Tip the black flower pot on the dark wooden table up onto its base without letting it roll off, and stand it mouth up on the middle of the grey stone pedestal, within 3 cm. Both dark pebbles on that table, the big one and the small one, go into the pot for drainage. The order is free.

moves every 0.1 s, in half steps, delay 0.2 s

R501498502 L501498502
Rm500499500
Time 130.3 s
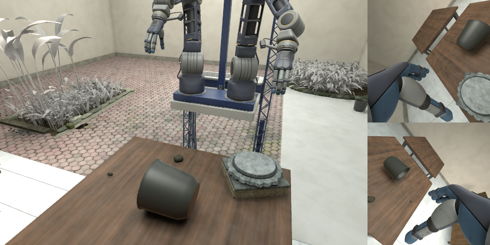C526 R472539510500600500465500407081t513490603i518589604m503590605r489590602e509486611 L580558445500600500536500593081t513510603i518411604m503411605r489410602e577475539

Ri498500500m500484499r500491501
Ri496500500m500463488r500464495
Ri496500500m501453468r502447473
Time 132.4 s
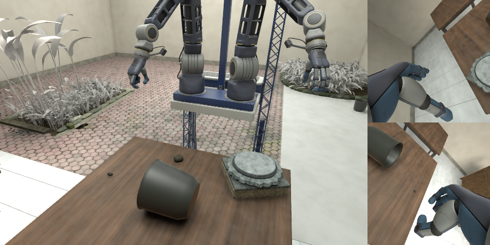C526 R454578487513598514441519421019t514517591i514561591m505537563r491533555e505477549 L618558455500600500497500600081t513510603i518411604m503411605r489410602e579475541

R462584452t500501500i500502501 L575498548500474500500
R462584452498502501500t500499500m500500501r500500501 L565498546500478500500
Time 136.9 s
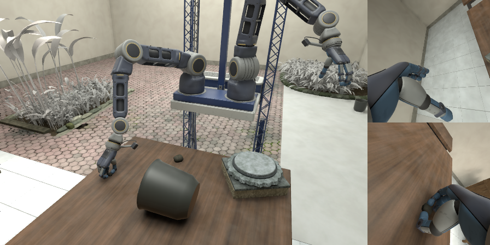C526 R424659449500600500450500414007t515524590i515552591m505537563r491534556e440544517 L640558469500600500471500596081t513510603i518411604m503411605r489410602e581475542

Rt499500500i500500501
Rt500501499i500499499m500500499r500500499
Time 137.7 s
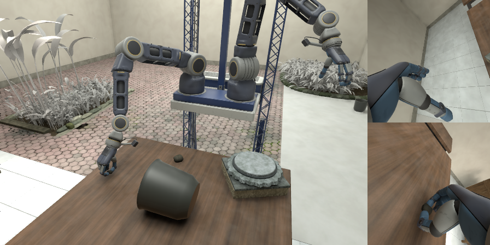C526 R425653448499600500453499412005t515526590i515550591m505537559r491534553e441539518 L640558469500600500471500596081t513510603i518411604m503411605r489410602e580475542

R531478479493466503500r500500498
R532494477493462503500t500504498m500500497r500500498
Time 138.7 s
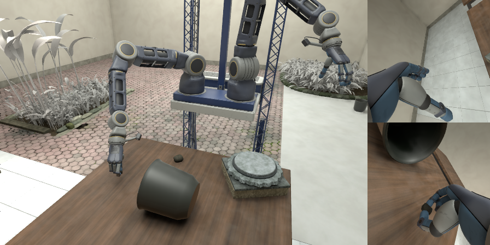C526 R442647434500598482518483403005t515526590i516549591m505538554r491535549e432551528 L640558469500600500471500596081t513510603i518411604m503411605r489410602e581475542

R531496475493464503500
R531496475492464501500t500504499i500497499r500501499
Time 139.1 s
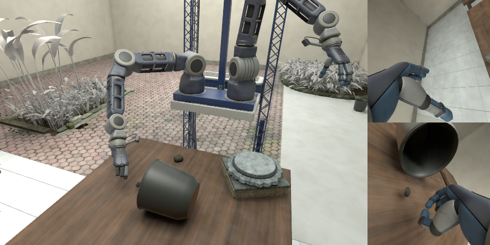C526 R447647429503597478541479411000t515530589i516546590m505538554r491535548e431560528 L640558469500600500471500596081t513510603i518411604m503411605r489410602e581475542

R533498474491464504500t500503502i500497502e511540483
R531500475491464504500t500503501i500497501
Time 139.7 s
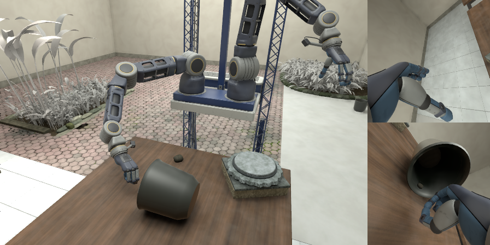C526 R456647421509595472570474434000t515534591i516543592m505537562r491534555e434572522 L640558469500600500471500596081t513510603i518411604m503411605r489410602e581475542

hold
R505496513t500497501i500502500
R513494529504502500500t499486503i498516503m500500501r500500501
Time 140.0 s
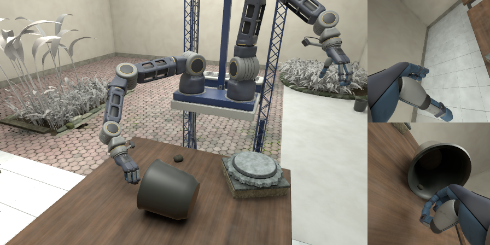C526 R456646421509595472570474434000t515533591i516542592m505537561r491534554e434572522 L640558469500600500471500596081t513510603i518411604m503411605r489410602e581475542

R524490551507506502500t498477504i496527503r500500502
R535488568510510503500t499478502i497525502m500500502
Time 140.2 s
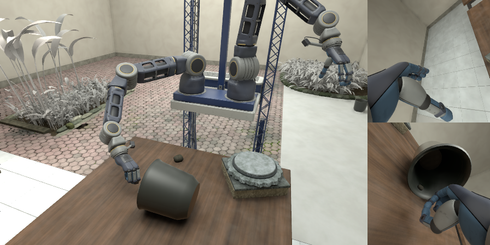C526 R457646423509596472570474434000t514532591i516544592m505537561r491534553e433570524 L640558469500600500471500596081t513510603i518411604m503411605r489410602e581475542

R545488581511510502500t499485500
R549486586513510501500i499506499
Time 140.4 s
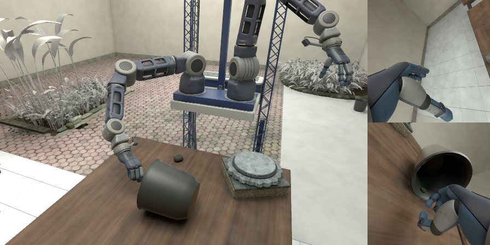C526 R460645429508596475569477431020t513517594i514562595m505537562r491534555e431563528 L640558469500600500471500596081t513510603i518411604m503411605r489410602e581475542

R551486587513510501500
R557486585512510504500
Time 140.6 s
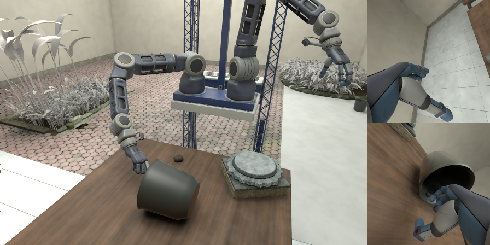C526 R466644440506598480565481427034t513507594i513571595m505537563r491534555e430555531 L640558469500600500471500596081t513510603i518411604m503411605r489410602e581475542

R561486584514510503500
R562486583513510501500
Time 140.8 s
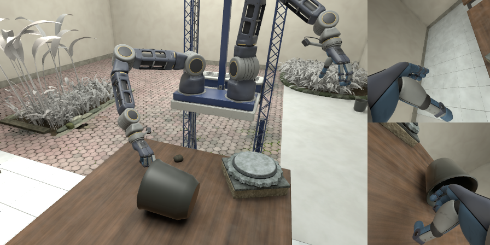C526 R472643449504599484563485423035t513507594i512572594m505537563r491534555e431546532 L640558469500600500471500596081t513510603i518411604m503411605r489410602e581475542

R564488580513510501500
R567490579511510502500
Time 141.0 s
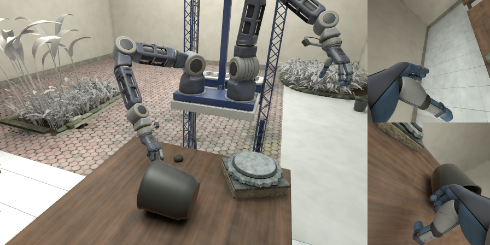C526 R478641458503599489560489420035t513507594i512572594m505537563r491534555e433538532 L640558469500600500471500596081t513510603i518411604m503411605r489410602e581475542

R567490573511508502500
R561490564511508502500
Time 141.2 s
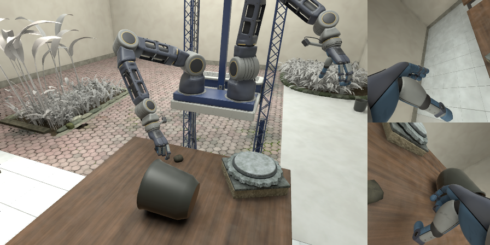C526 R485640466502600493556493418035t513507594i512572594m505537563r491534555e437532530 L640558469500600500471500596081t513510603i518411604m503411605r489410602e581475542

R547492550510506503500
R533494534505504502500e516484487
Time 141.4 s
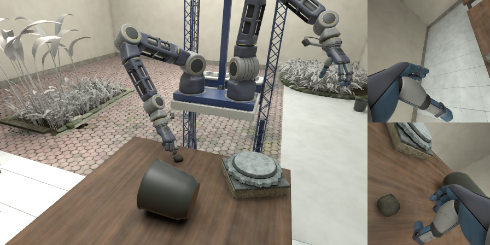C526 R490640472501600496555496416035t513507594i512572594m505537563r491534555e440527527 L640558469500600500471500596081t513510603i518411604m503411605r489410602e581475542

R518496519
R509498507502500499500
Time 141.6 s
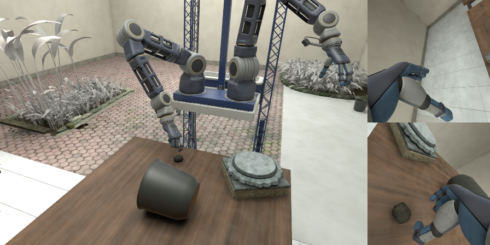C526 R495639477500600499553499415035t513507594i512572594m505537563r491534555e443525526 L640558469500600500471500596081t513510603i518411604m503411605r489410602e580475542

hold
hold
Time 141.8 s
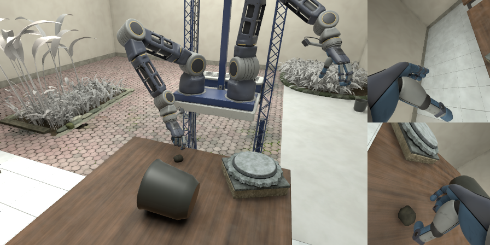C526 R496639478500600500552500415035t513507594i512572594m505537563r491534555e443525525 L640558469500600500471500596081t513510603i518411604m503411605r489410602e581475542

hold
Rt500499501i500502502m500500501
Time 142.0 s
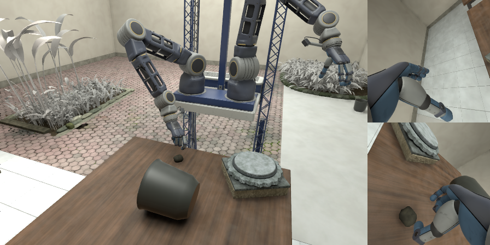C526 R496639478500600500552500415035t513507594i512572594m505537563r491534555e443525525 L640558469500600500471500596081t513510603i518411604m503411605r489410602e581475542

Rt501496506i501507507m499502514r500498508
Rt501490509i503512510m498515532r499506530
Rt501486508i504513507m498543539r498528544
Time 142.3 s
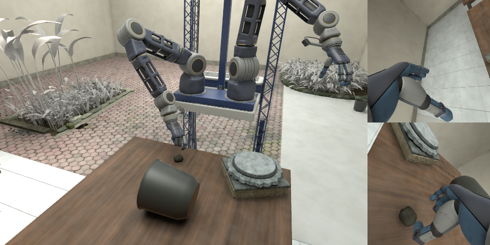C526 R496639478500600500552500415038t513505596i512575597m505536567r492533557e443525525 L640558469500600500471500596081t513510603i518411604m503411605r489410602e581475542

Rt500488503i504506503m499546527r498551536
Rt499493500i503503500m500532510r499546517
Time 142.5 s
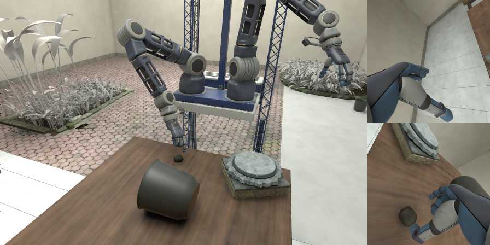C526 R496639478500600500552500415060t514496603i515586604m503552596r491539586e443525525 L640558469500600500471500596081t513510603i518411604m503411605r489410602e581475542

Rm500518500
Rr500514498
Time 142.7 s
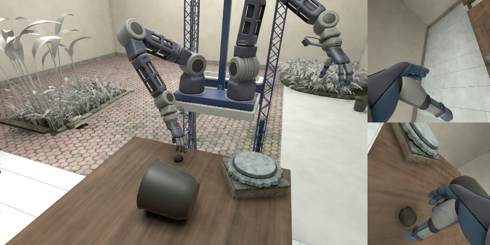C526 R496639478500600500552500415081t513490603i517588604m503582606r489581604e443525525 L640558469500600500471500596081t513510603i518411604m503411605r489410602e581475542

Rt500503501i500498501m500499499r500503499
R501506502t500517501i500484501m500488500r500491499
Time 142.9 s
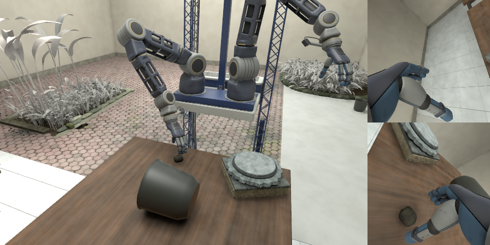C526 R496639478500600500552500415081t513490603i518589604m503588605r489587603e443525525 L640558469500600500471500596081t513510603i518411604m503411605r489410602e581475542

R501518502t500517501m500488500
R499536503500502500500t500513500m500488500r500489500
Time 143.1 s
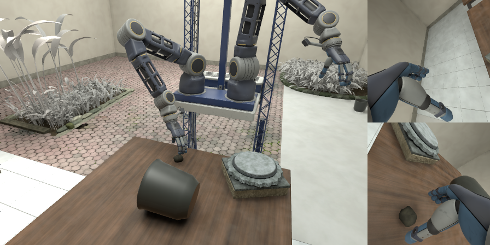C526 R496640478500600500552500415076t513495604i517583606m503583605r489584603e443526525 L640558469500600500471500596081t513510603i518411604m503411605r489410602e581475542

R499550503i500497500m500495500r500495500
R501550502t500503500i500497500m500495500r500495500
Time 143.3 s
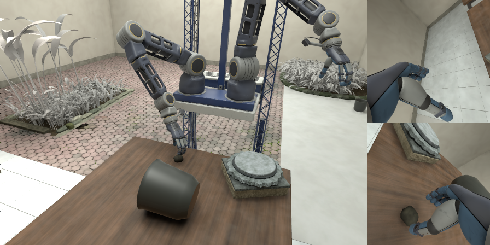C526 R496643478500600500552500415055t513506604i517573605m503575605r490577602e442529524 L640558469500600500471500596081t513510603i518411604m503411605r489410602e581475542

R503544501t500505500i500497500m500499500r500496500
R501534502t500501500i500499500m500499500r500499500
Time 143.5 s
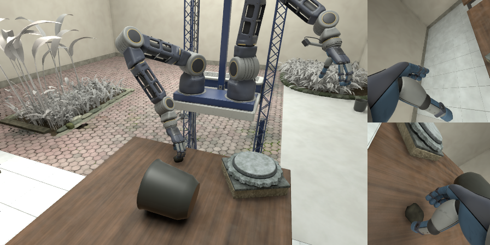C526 R496649478500600500552500414052t513508604i517572605m503572605r490574602e440535522 L640558469500600500471500596081t513510603i518411604m503411605r489410602e581475542

R501526502i500499500m500498500r500498500
R501516502
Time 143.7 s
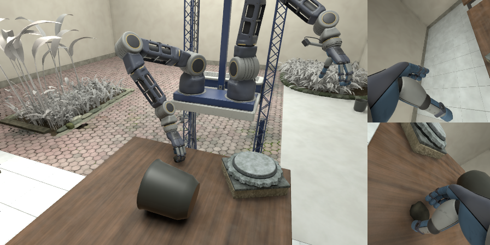C526 R496653478500600500552500414048t513510604i517570605m503571605r490572602e439540520 L640558469500600500471500596081t513510603i518411604m503411605r489410602e581475542

hold
hold
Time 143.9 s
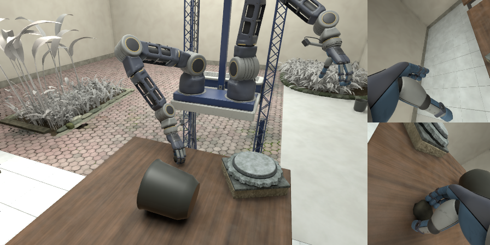C526 R496655478500600500552500414048t513509604i517570605m503570605r490571602e439542520 L640558469500600500471500596081t513510603i518411604m503411605r489410602e581475542

Rt500502500i500498500m500498500r500498500
Rt500505500i500495500m500495500r500495500
Ri500495500r500495500
Rt500505500i500495500m500495500r500495500
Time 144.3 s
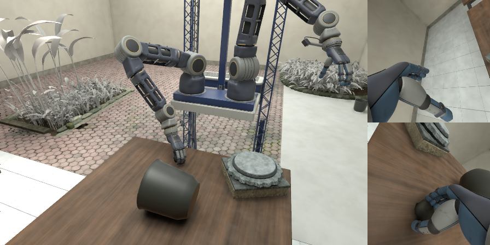C526 R496655478500600500552500414046t513510604i517569605m503569605r490569602e439542520 L640558469500600500471500596081t513510603i518411604m503411605r489410602e581475542

Rt500504500i500495500m500495500r500495500
Rt500504500i500495500m500495500r500495500
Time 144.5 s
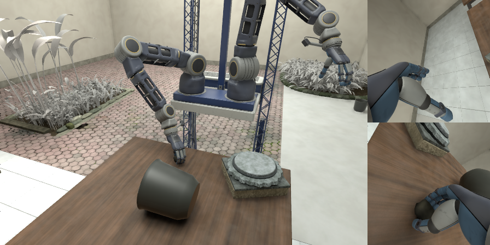C526 R496655478500600500552500414040t513513604i517565605m503565605r490566602e439542520 L640558469500600500471500596081t513510603i518411604m503411605r489410602e581475542

Rt500499500i501500500m500495500r500495500
Ri500501500m500495500r500495500
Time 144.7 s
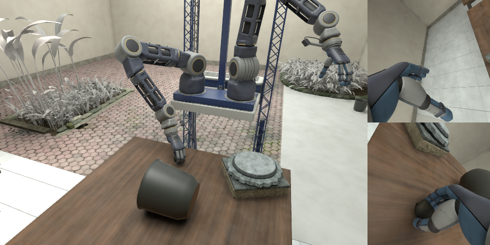C526 R496655478500600500552500414036t513514604i517563606m503562605r490562602e439542520 L640558469500600500471500596081t513510603i518411604m503411605r489410602e581475542

Rm500498500r500495500
Rt500507500i500496500m500501500r500497500
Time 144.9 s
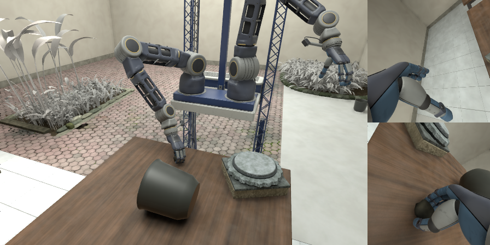C526 R496655478500600500552500414036t513513604i518564606m503560605r490560602e439542520 L640558469500600500471500596081t513510603i518411604m503411605r489410602e581475542

Rt501513498i500493499m500499499
Rt501517497i500491498m500497499
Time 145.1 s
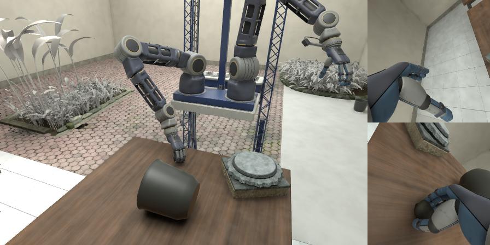C526 R496655478500600500552500414036t513513604i518564606m503559605r490557602e439542520 L640558469500600500471500596081t513510603i518411604m503411605r489410602e581475542

Rt500514497r500497499
R498486501t500515497i500491498m500495499r500496499
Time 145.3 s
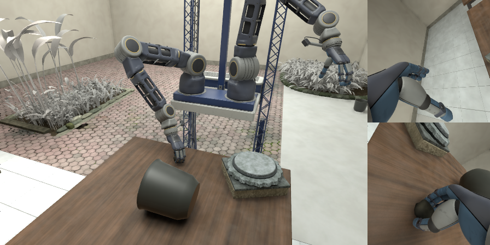C526 R496655478500600500552500414033t513515604i518562605m503560605r490557603e439542520 L640558469500600500471500596081t513510603i518411604m503411605r489410602e581475542

R497466499
R484448487496496500500
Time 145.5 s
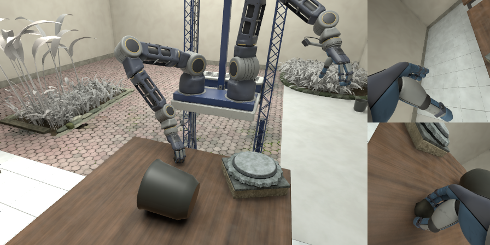C526 R496654478500600500552500414032t513516604i518562605m503559605r489556602e439541520 L640558469500600500471500596081t513510603i518411604m503411605r489410602e581475542

R467440470490490497500
R446450448487484494500
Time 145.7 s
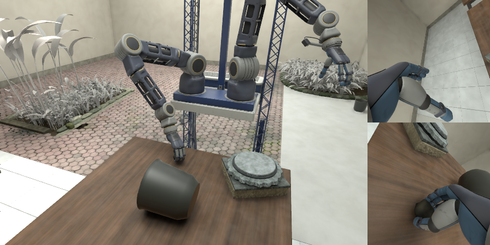C526 R496651478500600500552500415032t513516604i518562605m503559605r489556602e440536522 L640558469500600500471500596081t513510603i518411604m503411605r489410602e581475542

R431472433484478493500
R426488421483474494500
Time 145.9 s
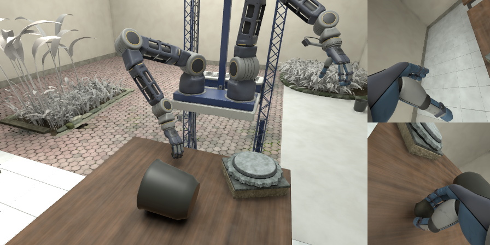C526 R490644472502600495557494418032t513516604i518562605m503559605r489556602e437534528 L640558469500600500471500596081t513510603i518411604m503411605r489410602e581475542

R430492414482474492500
R437492409480474493500e469598521
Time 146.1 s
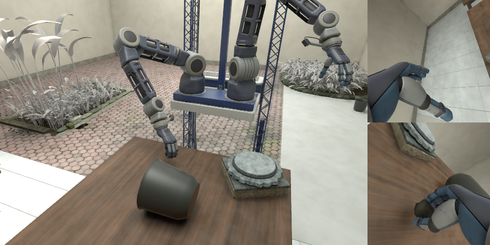C526 R482643463505599489565488425032t513516604i518562605m503559605r489556602e432540534 L640558469500600500471500596081t513510603i518411604m503411605r489410602e581475542

R442494407480474493500e484602498
R453494400480474493500
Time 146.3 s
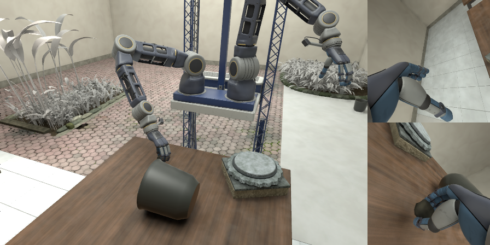C526 R475642453509598483571481432032t513515604i518562605m503559605r489556602e428551537 L640558469500600500471500596081t513510603i518411604m503411605r489410602e581475542

R458496398480474493500
R469498398480474493500
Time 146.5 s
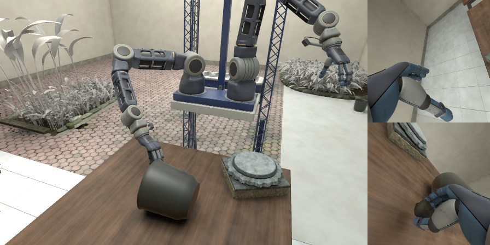C526 R470641442514596477577475441032t513515604i518562605m503559605r489556602e428562535 L640558469500600500471500596081t513510603i518411604m503411605r489410602e581475542

R475498402483476494500
R482498421485480495500
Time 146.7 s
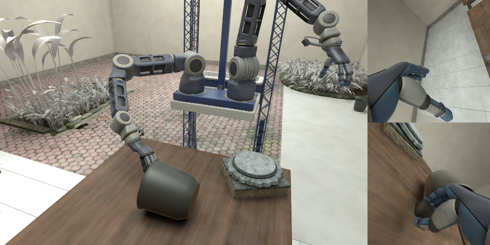C526 R466641431519594472581469451032t513515604i518562605m503559605r489556602e431572528 L640558469500600500471500596081t513510603i518411604m503411605r489410602e581475542

R489498444490486497500
R493498471495494498500
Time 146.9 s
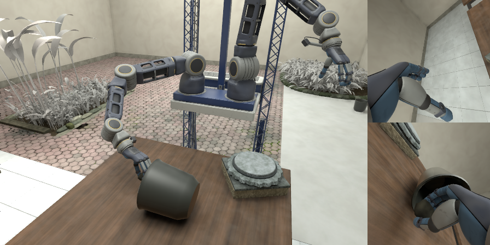C526 R464641422524592469584464459032t513515604i518562605m503559605r489556602e436578520 L640558469500600500471500596081t513510603i518411604m503411605r489410602e581475542

R498498488
hold
